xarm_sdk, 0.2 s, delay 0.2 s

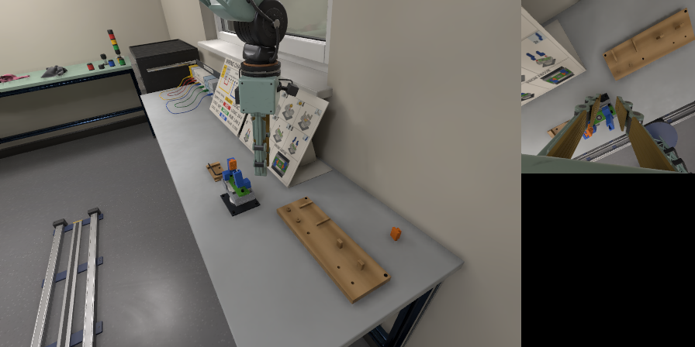R 937 182 161, -8 0 -100, -58 -82 4, 39. Base. Camera 695 -369 557, 32 75 -58, 89 -44 -8
arm.set_servo_cartesian([936.9, 182.3, 160.5, 177.4, 3.5, -35.4])
arm.set_gripper_position(188)
base.move(0.0, 0.0, 0.0)

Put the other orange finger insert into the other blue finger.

arm.set_servo_cartesian([971.8, 138.7, 150.2, 177.9, 5.0, -4.3])
base.move(0.0, -0.1, 0.0)
